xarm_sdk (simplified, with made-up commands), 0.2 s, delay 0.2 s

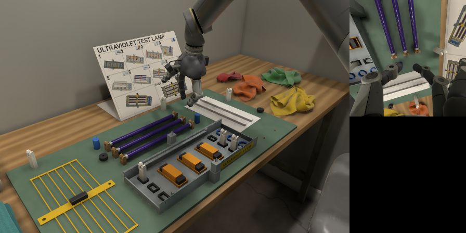R 663 -269 124, 14 -5 -99, 90 -40 15, 26, tips 0 -25 176, 30 124 157, 0 24 178, -30 125 157. Base. Camera 170 484 565, 51 -70 -50, -80 -59 1
arm.set_servo_cartesian([663.1, -269.1, 123.5, 171.6, -0.4, 66.0])
arm.set_gripper_position(144)
arm.move_thumb(0.0, -25.5, 175.7)
arm.move_index(30.3, 124.3, 157.3)
arm.move_middle(0.0, 23.6, 178.3)
arm.move_ring(-30.3, 124.6, 157.2)
base.move(0.0, 0.0, 0.0)

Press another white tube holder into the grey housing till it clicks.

arm.set_servo_cartesian([745.7, -288.3, 121.8, 169.8, -0.1, 29.1])
arm.set_gripper_position(145)
arm.move_thumb(0.0, -25.6, 175.7)
arm.move_index(30.3, 124.4, 157.7)
arm.move_middle(0.0, 23.7, 178.2)
arm.move_ring(-30.3, 124.0, 157.3)
base.move(0.2, 0.0, 0.0)
